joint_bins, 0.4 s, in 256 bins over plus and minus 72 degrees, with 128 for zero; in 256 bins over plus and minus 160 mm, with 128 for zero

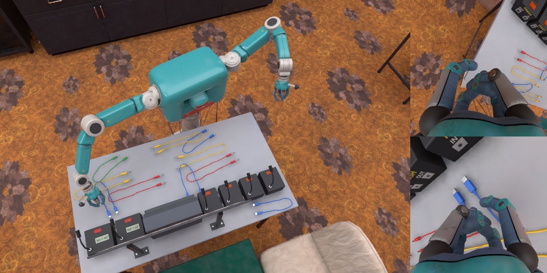R joints 56 103 -114 67 0 35 -81, 321 -762 66, 50 2 -87, -87 -3 -50, 0, tips 0 16 98, 12 0 123, 0 -16 75, -12 0 123. L joints 82 118 -72 129 -71 63 6, 361 415 293, 38 -17 -91, 82 -38 42, 0, tips 0 -15 98, 12 0 123, 0 15 76, -12 0 123. Torso joints 498. Base. Camera 960 -478 1659, -39 25 -88, 51 86 1

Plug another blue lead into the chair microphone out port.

118 115 133 120 140 124 122 0 128 128 128 128 128 128 128 128 128 128 128 128 128 128 128 128 128 128 128 0 128 128 128 128 128 128 128 128 128 128 128 128 128 128 128 128
